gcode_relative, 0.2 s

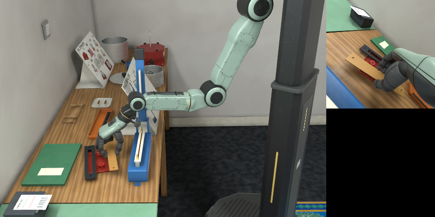R 498 506 45, 3 3 -100, 66 75 4, 31, tips 19 30 149, 31 80 150, 9 80 150, -13 50 69. Base. Camera -492 1414 941, 54 -71 -46, -81 -59 -4

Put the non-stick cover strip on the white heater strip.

G91 G1 X0.5 Y-0.5 Z0.3 A0.0 B0.0 C0.0 S15.9
M100 (ring) 0.0 0.8 -1.4
